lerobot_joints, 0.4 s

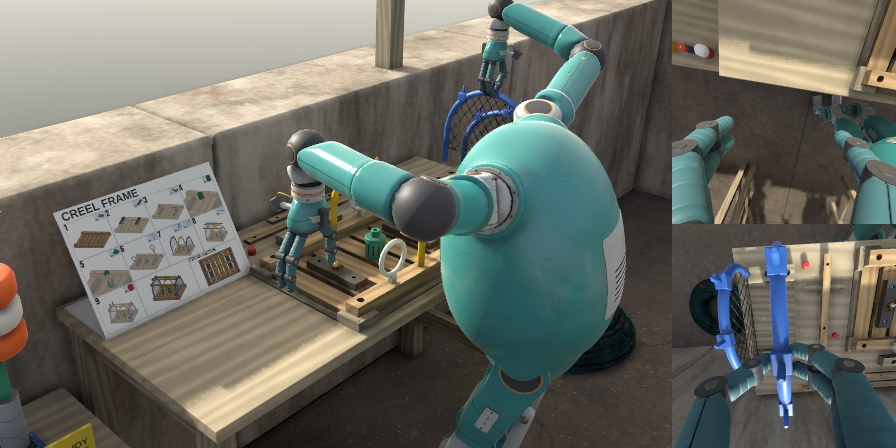R joints 101 122 -80 85 107 -106 -87, 267 -630 340, 1 2 -100, 27 96 2, 17, tips 0 -19 145, 12 14 146, -12 14 146. L joints 85 122 -65 130 -66 88 -69, 269 413 265, 0 1 -100, -16 -99 -1, 110, tips 0 65 145, 12 -63 146, -12 -63 147. Torso joints 477. Base. Camera -361 1449 955, 43 -78 -44, -88 -48 0
{"right_j1.pos": 101.3, "right_j2.pos": 122.0, "right_j3.pos": -80.0, "right_j4.pos": 84.6, "right_j5.pos": 106.7, "right_j6.pos": -106.3, "right_j7.pos": -87.4, "right_grip.pos": 13, "right_thumb_x.pos": 0.0, "right_thumb_y.pos": -19.5, "right_thumb_z.pos": 145.1, "right_index_x.pos": 11.5, "right_index_y.pos": 14.3, "right_index_z.pos": 146.5, "right_middle_x.pos": -11.5, "right_middle_y.pos": 14.3, "right_middle_z.pos": 146.3, "left_j1.pos": 85.1, "left_j2.pos": 122.0, "left_j3.pos": -65.1, "left_j4.pos": 130.2, "left_j5.pos": -65.9, "left_j6.pos": 88.0, "left_j7.pos": -68.8, "left_grip.pos": 88, "left_thumb_x.pos": 0.0, "left_thumb_y.pos": 64.7, "left_thumb_z.pos": 145.4, "left_index_x.pos": 11.5, "left_index_y.pos": -62.5, "left_index_z.pos": 146.3, "left_middle_x.pos": -11.5, "left_middle_y.pos": -63.0, "left_middle_z.pos": 146.6, "t1.pos": 476.8, "forward.pos": 0.0, "left.pos": 0.0, "turn_left.pos": 0.0}

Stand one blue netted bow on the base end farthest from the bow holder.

{"right_j1.pos": 104.0, "right_j2.pos": 118.4, "right_j3.pos": -71.4, "right_j4.pos": 93.5, "right_j5.pos": 115.2, "right_j6.pos": -111.7, "right_j7.pos": -69.5, "right_grip.pos": 2, "right_thumb_x.pos": 0.0, "right_thumb_y.pos": -4.5, "right_thumb_z.pos": 139.5, "right_index_x.pos": 11.5, "right_index_y.pos": 2.3, "right_index_z.pos": 141.6, "right_middle_x.pos": -11.5, "right_middle_y.pos": 2.5, "right_middle_z.pos": 141.3, "left_j1.pos": 85.1, "left_j2.pos": 122.0, "left_j3.pos": -65.1, "left_j4.pos": 130.2, "left_j5.pos": -65.9, "left_j6.pos": 88.0, "left_j7.pos": -68.9, "left_grip.pos": 87, "left_thumb_x.pos": 0.0, "left_thumb_y.pos": 65.2, "left_thumb_z.pos": 145.8, "left_index_x.pos": 11.5, "left_index_y.pos": -63.2, "left_index_z.pos": 146.1, "left_middle_x.pos": -11.5, "left_middle_y.pos": -63.3, "left_middle_z.pos": 146.5, "t1.pos": 476.8, "forward.pos": -0.1, "left.pos": -0.1, "turn_left.pos": 0.0}
